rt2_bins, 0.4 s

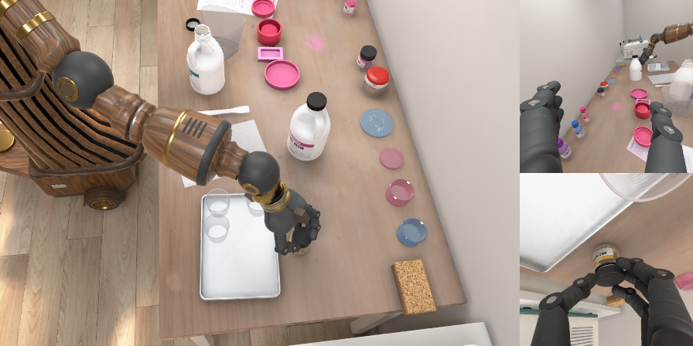R 648 -688 819, 39 -25 -89, 62 78 5, 36, tips 0 -22 143, 23 22 145, 0 31 147, -23 14 143. L 717 190 1019, 34 -93 -12, -92 -30 -27, 126, tips 0 76 145, 23 -74 147, 0 -74 147, -23 -74 147. Camera 494 -966 1677, 9 46 -89, 99 -12 4

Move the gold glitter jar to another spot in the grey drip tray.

0 128 127 149 128 128 128 213 128 125 131 128 127 128 128 127 128 128 129 129 128 128 128 128 128 128 0 128 128 128 128 128 128 128 128 128 128 128 128
